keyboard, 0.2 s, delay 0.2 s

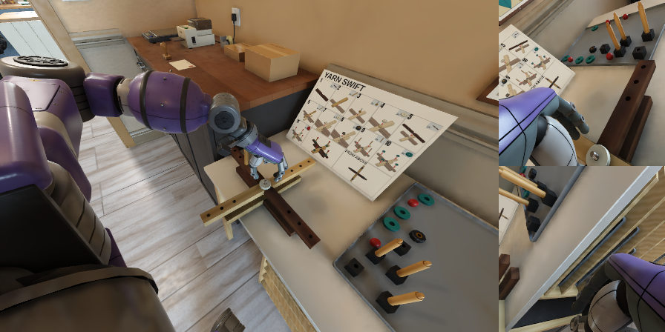R 79 489 -76, -52 15 84, 69 66 31, 5, tips 15 37 124, 21 56 125, 4 56 125, -13 57 121. L 50 396 331, 0 100 0, -100 0 0, 43, tips 15 -18 124, 24 -76 126, 7 -76 126, -10 -40 66. Base. Head 45 47. Camera 505, 0 73 68, 100 0 0

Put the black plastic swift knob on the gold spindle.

H -0.2 0.1
